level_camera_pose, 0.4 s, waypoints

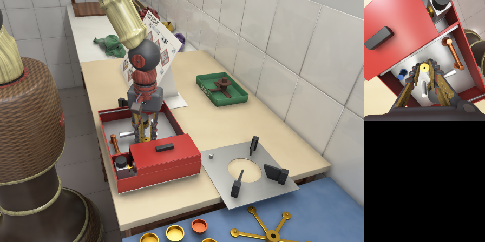R -80 580 703, 0 100 0, -99 0 14, 24. Base. Camera 632, 3 58 81, 100 -5 0
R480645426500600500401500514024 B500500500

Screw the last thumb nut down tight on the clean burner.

R480645426500600500458500591020
